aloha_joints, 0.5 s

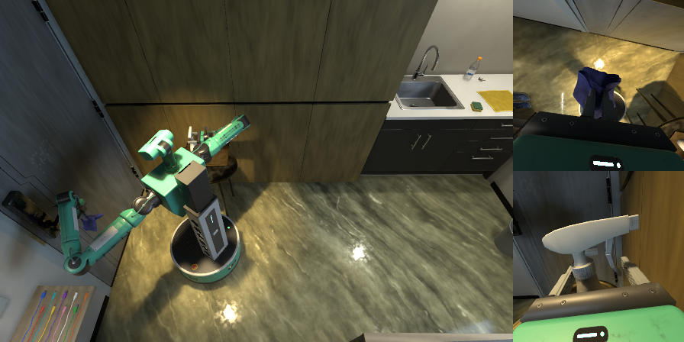R joints 84 95 -127 104 41 49 -156, 482 -466 813, 76 65 2, 65 -76 3, 86. L joints 128 94 -110 125 -81 106 -112, 381 473 956, 0 -1 -100, 58 -81 1, 12. Torso joints 510. Base. Camera -949 512 2374, 38 -50 -78, -81 -59 -2
[2.243, 1.636, -1.927, 2.178, -1.417, 1.842, -1.947, 0.11, 1.468, 1.650, -2.220, 1.819, 0.717, 0.855, -2.715, 0.78, 0.510, 0.000, 0.000, 0.000]

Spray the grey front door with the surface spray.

[2.243, 1.636, -1.927, 2.178, -1.417, 1.843, -1.941, 0.06, 1.470, 1.655, -2.212, 1.823, 0.710, 0.848, -2.705, 0.61, 0.510, 0.000, 0.000, 0.000]
